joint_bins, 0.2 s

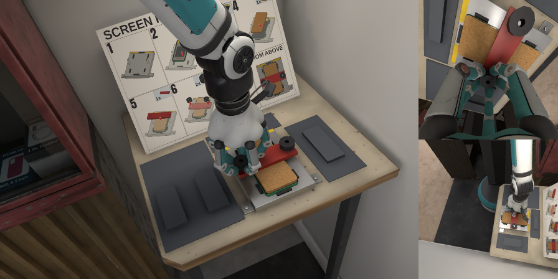R joints -23 53 98 0 29 143, 556 206 60, 0 0 -100, -50 -87 0, 29, tips 0 -22 146, 20 -10 146, 15 16 146, -12 20 146, -23 -4 146. Torso joints 858. Camera 423 -204 575, 13 69 -71, 92 -35 -17

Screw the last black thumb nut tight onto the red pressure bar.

128 128 128 128 128 128 63 128 123 128 133 128 128 130 132 128 124 132 128 122 124 128 128
